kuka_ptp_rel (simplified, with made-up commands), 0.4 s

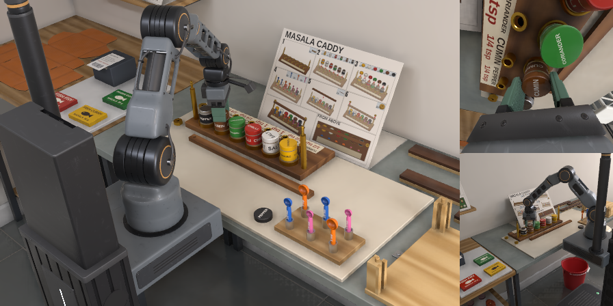R joints -26 35 98 0 47 80, 492 208 94, 1 0 -100, -81 -58 -1, 47. Torso joints 504. Base. Camera -668 -1101 1096, 56 62 -55, 70 -71 -9

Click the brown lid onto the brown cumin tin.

PTP_REL {A1 0.00, A2 1.00, A3 -0.13, A4 0.00, A5 -0.81, A6 0.00}
GRIP(37.2)
